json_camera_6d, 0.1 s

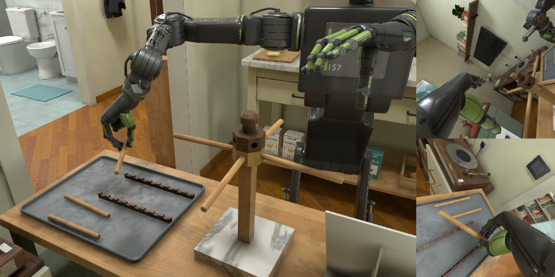R -220 13 950, 15 86 49, -99 14 5, 8, tips 15 35 124, 24 58 126, 6 58 125, -10 42 57, -22 41 52. L 213 -88 600, -47 88 -2, 84 45 30, 96, tips 15 12 123, 21 -106 124, 4 -106 125, -13 -107 122, -28 -104 102. Base. Camera 1430, -3 -89 -46
{"right": {"position": [-0.220, 0.013, 0.950], "rotation": [0.024, 0.491, -0.871, -0.989, 0.140, 0.051], "gripper": 0.008, "thumb": [0.015, 0.035, 0.124], "index": [0.024, 0.058, 0.126], "middle": [0.006, 0.058, 0.125], "ring": [-0.010, 0.042, 0.057], "little": [-0.022, 0.041, 0.052]}, "left": {"position": [0.213, -0.088, 0.600], "rotation": [-0.274, -0.123, 0.954, 0.840, 0.451, 0.300], "gripper": 0.096, "thumb": [0.015, 0.012, 0.123], "index": [0.021, -0.106, 0.124], "middle": [0.004, -0.106, 0.125], "ring": [-0.013, -0.107, 0.122], "little": [-0.028, -0.104, 0.102]}, "base": [0.000, 0.000, 0.000]}

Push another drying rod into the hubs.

{"right": {"position": [-0.218, -0.022, 0.911], "rotation": [0.048, 0.499, -0.865, -0.975, 0.211, 0.067], "gripper": 0.000, "thumb": [0.016, 0.043, 0.122], "index": [0.023, 0.053, 0.124], "middle": [0.006, 0.055, 0.124], "ring": [-0.010, 0.042, 0.057], "little": [-0.021, 0.041, 0.053]}, "left": {"position": [0.213, -0.088, 0.600], "rotation": [-0.274, -0.123, 0.954, 0.841, 0.451, 0.300], "gripper": 0.096, "thumb": [0.015, 0.012, 0.123], "index": [0.021, -0.106, 0.124], "middle": [0.004, -0.106, 0.125], "ring": [-0.013, -0.107, 0.122], "little": [-0.028, -0.104, 0.102]}, "base": [0.000, 0.000, 0.000]}
